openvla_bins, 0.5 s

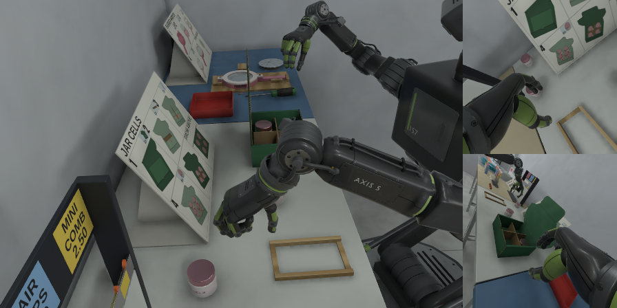R 212 -297 1223, -20 95 23, -58 8 -81, 54, tips 15 12 124, 24 81 125, 6 82 125, -10 41 66, -21 39 60. L 38 141 696, 18 78 60, 98 -8 -20, 62, tips 15 -8 125, 24 -86 125, 6 -85 125, -10 -40 66, -21 -39 59. Base. Camera 1453, -7 -83 -56

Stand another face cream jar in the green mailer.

128 128 128 128 128 128 144 128 128 128 128 128 128 128 128 128 128 128 128 128 128 128 94 150 128 89 158 181 167 128 128 128 128 128 128 128 128 128 128 128 128 128 128 128 128 128 128
